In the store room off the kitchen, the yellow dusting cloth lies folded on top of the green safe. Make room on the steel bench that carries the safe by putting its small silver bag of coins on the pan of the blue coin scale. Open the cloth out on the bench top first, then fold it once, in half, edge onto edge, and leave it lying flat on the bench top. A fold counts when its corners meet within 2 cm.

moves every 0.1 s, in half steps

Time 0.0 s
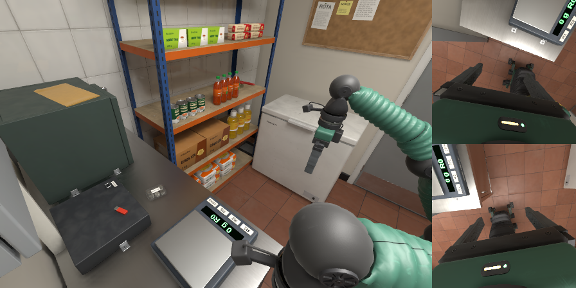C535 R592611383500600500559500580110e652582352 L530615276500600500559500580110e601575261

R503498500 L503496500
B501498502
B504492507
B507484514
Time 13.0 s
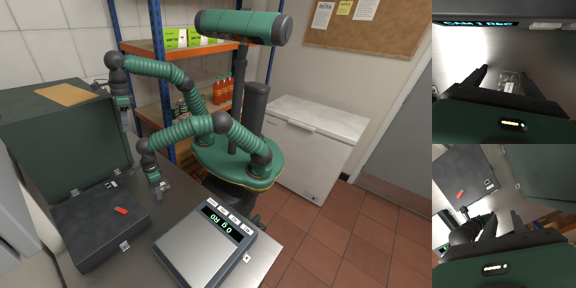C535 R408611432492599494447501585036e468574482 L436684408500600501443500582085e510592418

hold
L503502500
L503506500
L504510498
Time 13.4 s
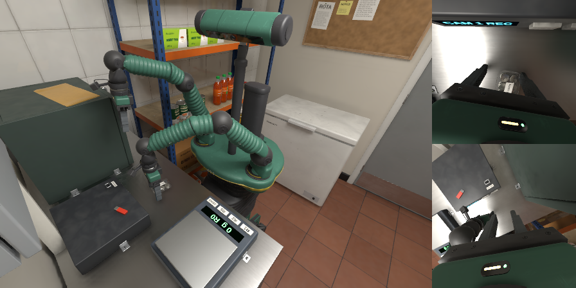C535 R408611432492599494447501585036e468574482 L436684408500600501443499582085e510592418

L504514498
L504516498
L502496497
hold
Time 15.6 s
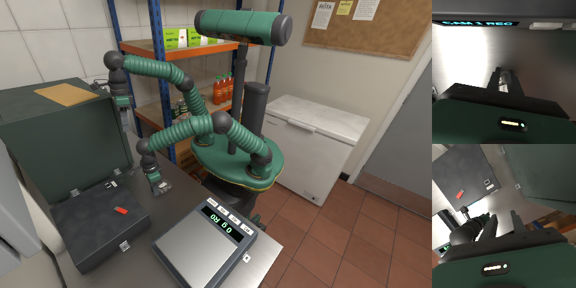C535 R407611432492599494447501585036e468574482 L436684408500600501443500582020e510592418

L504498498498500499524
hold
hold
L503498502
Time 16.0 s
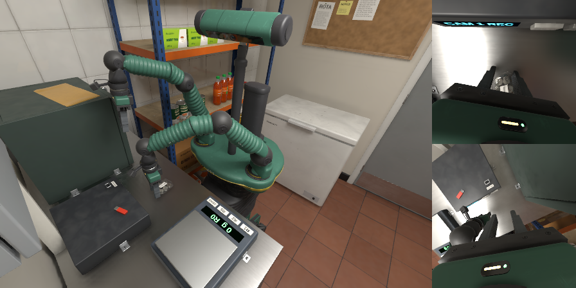C535 R407611431492599494447501585036e468574482 L436684407501600500443500582044e510592418

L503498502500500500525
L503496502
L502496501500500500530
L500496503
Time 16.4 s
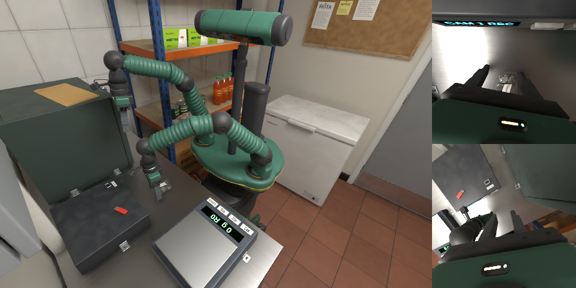C535 R408611432492599494447501585036e468574482 L436684407501600500443500582083e510592418

L504496505499498502500
L512496511499490502500
L519496518500480500500
L525498527500472500500
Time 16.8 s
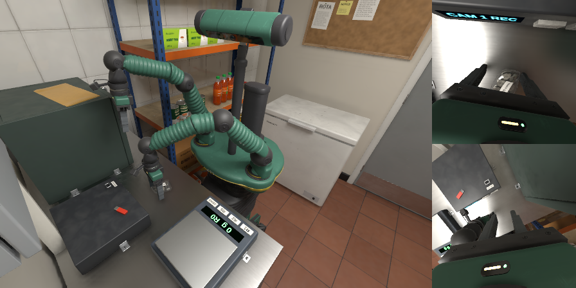C535 R407611431492600494447501585036e468574482 L438684409500600500437500578088e511590420

L530498531498470499500e518482505
L525498523498476499500e516488499
L518498515500484500500e510492497
L509498509500490500500
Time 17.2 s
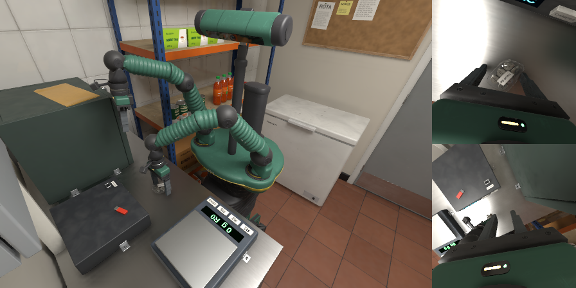C535 R407611432492599494447501585036e468574482 L442684414500600499425501566088e515586421

L503498502500496500500
hold
hold
L503496502500512500495
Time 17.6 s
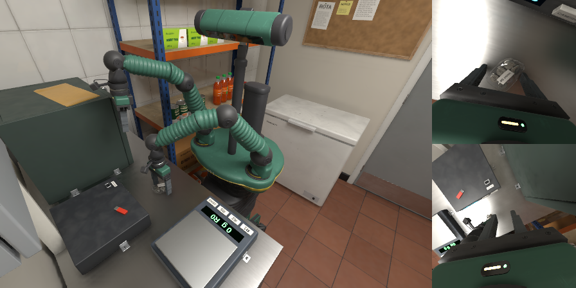C535 R407611432492599494447501585036e468574482 L443684415501600499423501564088e515586421

L503496502500524500491
L503496502502532501500
L500498503502536501496
L500496503500538500500
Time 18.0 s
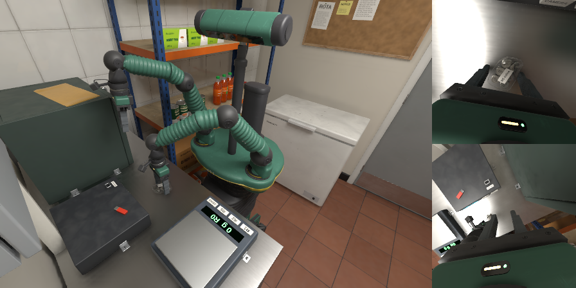C535 R407611432492599494447501585036e468574482 L443684415500600500439500579075e515586420

L502496504500536500491
L502498504502532501500
L502498504502526501500
L502496501500514500500
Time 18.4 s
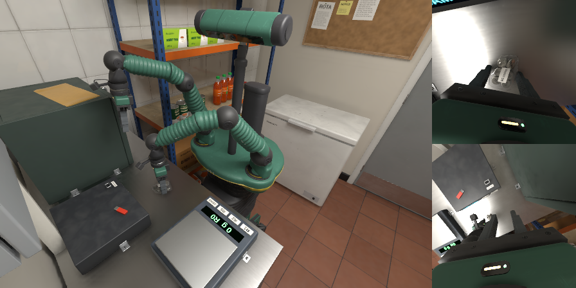C535 R407611432492599494447501585036e468574482 L442684416500600500460500591066e515587418

hold
hold
L504498501500500500487
hold
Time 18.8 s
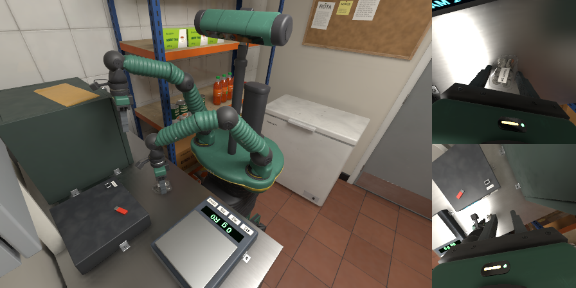C535 R407611432492599494447501585036e468574482 L442684416500600500461500592060e515587418

hold
hold
L502498501499500502490
L502496501499500502490
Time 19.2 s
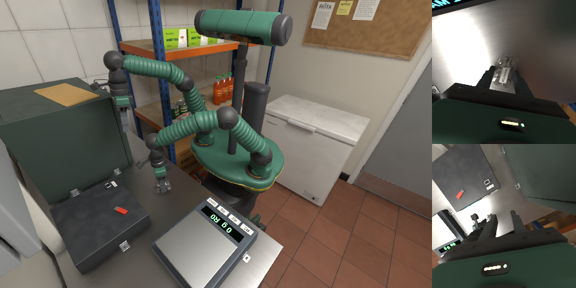C535 R407611432492599494447501585036e468574482 L442684416500600500461500592046e515587418

L503496500500500500490
hold
hold
hold
hold
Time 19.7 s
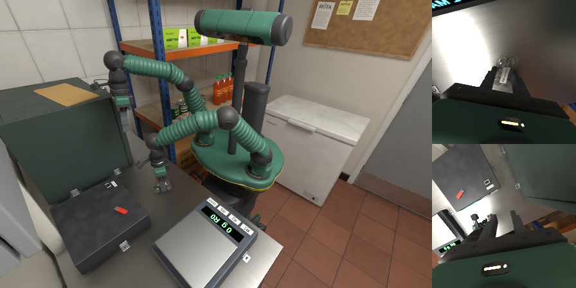C535 R407611432492599494447501585036e468574482 L442684416500600500461500592038e515587418

hold
L503498500500500500503
hold
L503498500500500500497
hold
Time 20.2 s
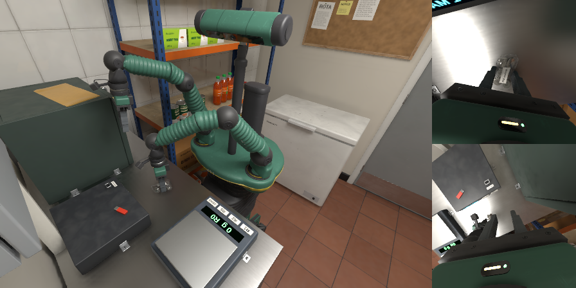C535 R407611432492599494447501585036e468574482 L442684416500600500462500592041e515587418

L503496500500500500490
L503488500500500500490
L506476499
L507454497
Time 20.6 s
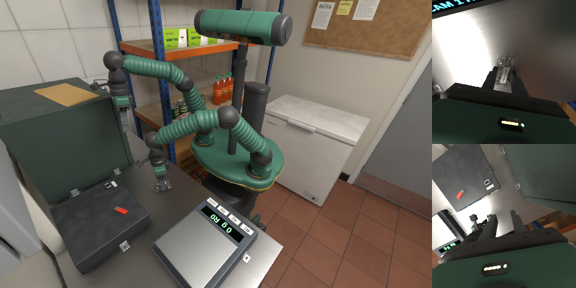C535 R407611431492600494447501585036e468574482 L443681416501600500461500592033e516586419

L508444496
L507462497
hold
hold
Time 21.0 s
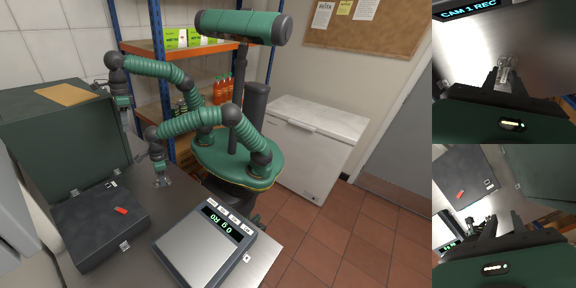C535 R407611432492599494447501585036e468574482 L443675415500600500462500592033e518584419

L503498500
hold
hold
L504488498
L506474495
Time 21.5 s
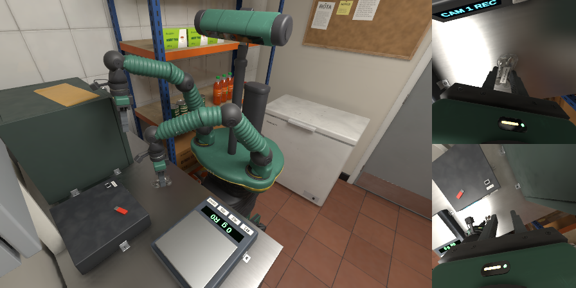C535 R407611432492599494447501585036e468574482 L443674415501600500462500592033e518584419

L513456485
L522438472
L531430456
L538432439
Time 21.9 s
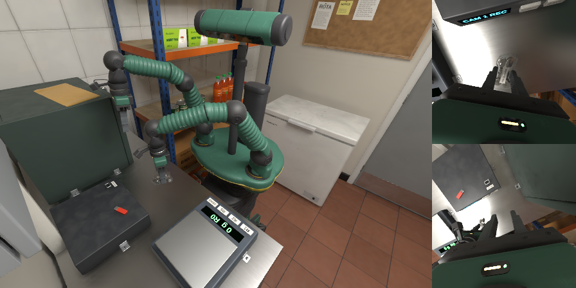C535 R407611432492600494447501585036e468574482 L446665411500600500462500592033e524580419

L546446425
L551460418
L554476413
L555488409
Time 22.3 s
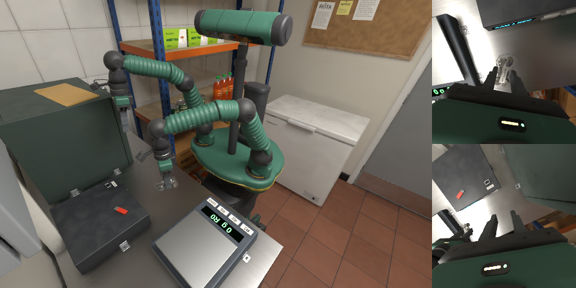C535 R407611431492599494447501585036e468574482 L457655392500600500462500592033e531577416

L557494406
L557496406
L556498407
L556498407
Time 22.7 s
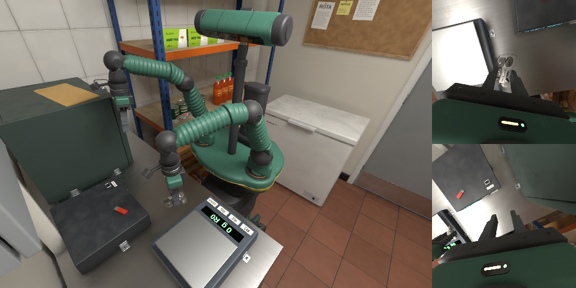C535 R407611431492599494447501585036e468574482 L469654371500600500462500592033e536577411

L557496408
L557496408
L553498410
L551502414
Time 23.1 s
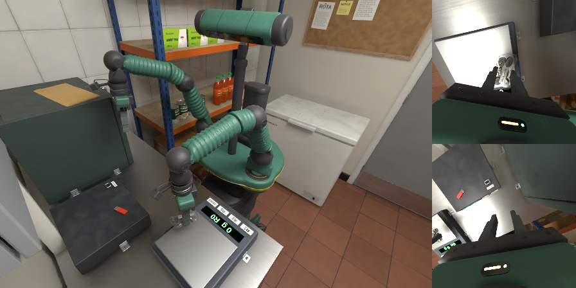C535 R408611431492599494447501585036e468574482 L481655351500600501462500592033e538580404

L545510429
L536522449
L528532468
L520538482
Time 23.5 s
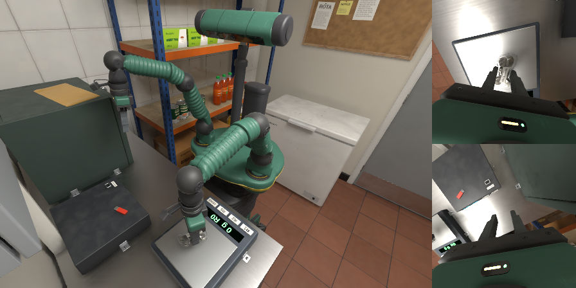C535 R408611431492599494447500585036e468574482 L488660339500600501462500592033e539582398

L514532490
L509522494
L504510498
hold
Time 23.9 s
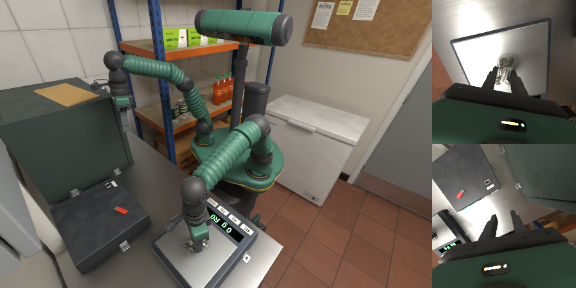C535 R408611431492599494447500585036e468574482 L491666337500600500462500592033e540583396

L500496503
hold
hold
hold
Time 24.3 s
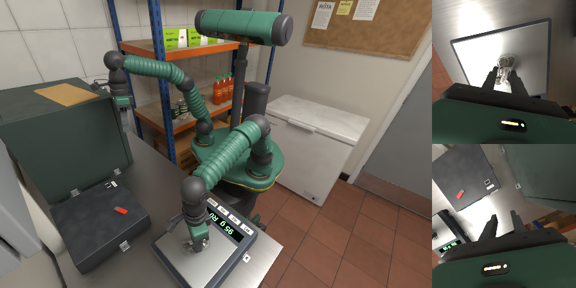C535 R408611431492599494447500585036e468574482 L490666337501600500462500592033e540583396

hold
L499496504
hold
hold
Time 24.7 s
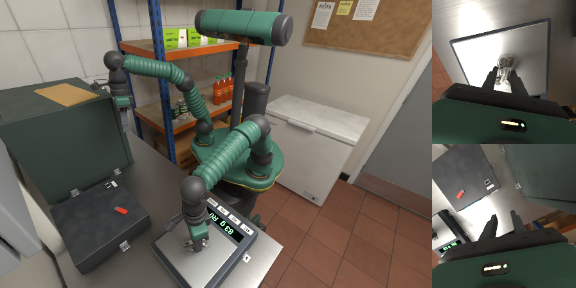C535 R408611431492599494447500585036e468574482 L490666337500600500461500592033e540583396

hold
hold
L502496501500500500540
L502496501500500500540
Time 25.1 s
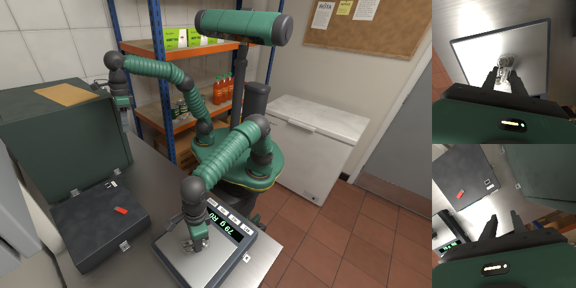C535 R408611431492599494447500585036e468574482 L490666337501600500462500592039e540583396

L500496503500500500536
hold
hold
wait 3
L502496501
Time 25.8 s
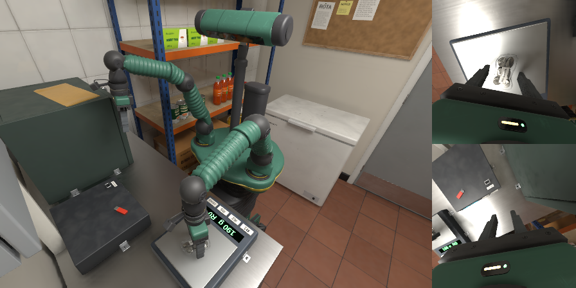C535 R408611431492599494447500585036e468574482 L490666337501600500462500592075e539583396

R502494501 L502492501
R502488501e497492498 L502488501e503492495
R502480504e498482499 L502480501e503482495
R502472504e498474499 L503474502e500476497
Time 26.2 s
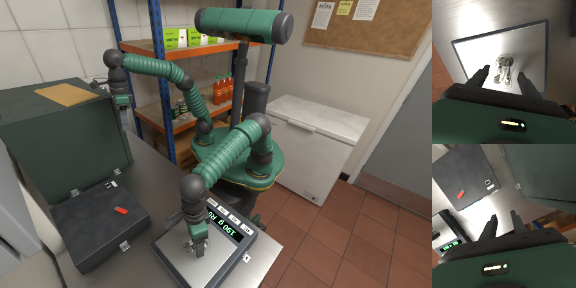C535 R408609431492600494447500585036e468572482 L490664337500600500462500592075e540581396

R503468502e498472496 L502468504e498472499
R502462501e498466496 L500462503e498466499
R500456503e497462498 L502456501e498462499
R500450503e493462495 L502450501e498460499
